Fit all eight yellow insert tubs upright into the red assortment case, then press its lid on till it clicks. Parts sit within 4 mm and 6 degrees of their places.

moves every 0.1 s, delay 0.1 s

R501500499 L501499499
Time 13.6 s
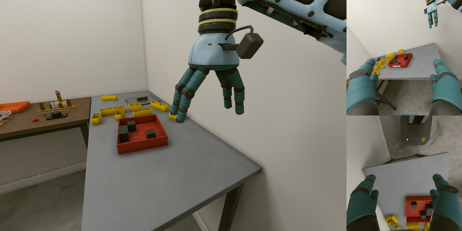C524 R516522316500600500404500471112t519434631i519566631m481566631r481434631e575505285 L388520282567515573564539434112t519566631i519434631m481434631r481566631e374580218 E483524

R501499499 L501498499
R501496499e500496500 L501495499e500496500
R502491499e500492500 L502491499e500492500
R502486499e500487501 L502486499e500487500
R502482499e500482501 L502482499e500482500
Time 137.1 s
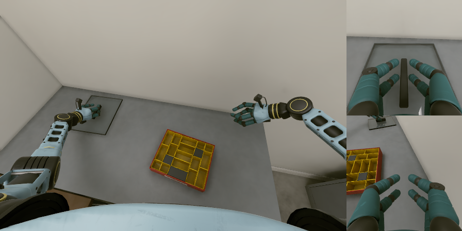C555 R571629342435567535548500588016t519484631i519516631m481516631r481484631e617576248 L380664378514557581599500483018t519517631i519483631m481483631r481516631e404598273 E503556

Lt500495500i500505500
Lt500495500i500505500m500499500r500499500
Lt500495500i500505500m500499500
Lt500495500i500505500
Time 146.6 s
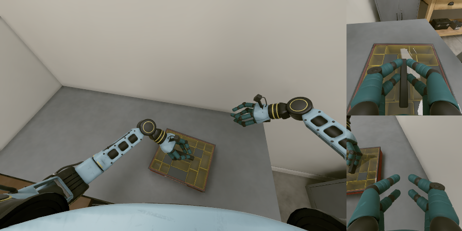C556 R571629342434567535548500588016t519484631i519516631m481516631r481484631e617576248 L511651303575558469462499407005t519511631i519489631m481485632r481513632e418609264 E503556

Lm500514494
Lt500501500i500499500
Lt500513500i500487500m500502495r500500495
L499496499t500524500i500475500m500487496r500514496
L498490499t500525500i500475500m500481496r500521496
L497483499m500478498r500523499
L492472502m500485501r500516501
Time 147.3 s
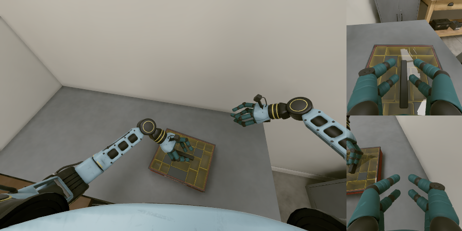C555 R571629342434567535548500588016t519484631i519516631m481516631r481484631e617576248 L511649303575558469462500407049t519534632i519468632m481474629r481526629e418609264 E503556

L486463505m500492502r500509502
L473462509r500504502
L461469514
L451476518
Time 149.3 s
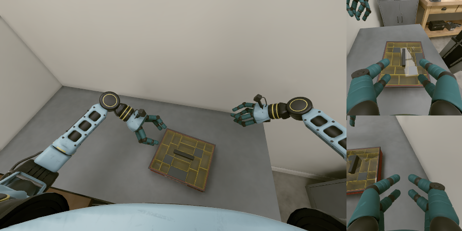C555 R571629342435567535548500588016t519484631i519516631m481516631r481484631e617576248 L481626316575558469462500407059t519538631i519463631m481462631r481538631e400599267 E503556

hold
hold
hold
hold
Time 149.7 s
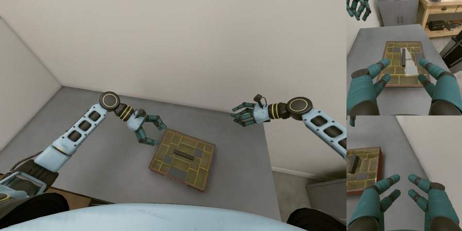C555 R571629342435567535548500588016t519484631i519516631m481516631r481484631e617576248 L481626316575558469462500407059t519538631i519463631m481462631r481538631e400599267 E503556

done
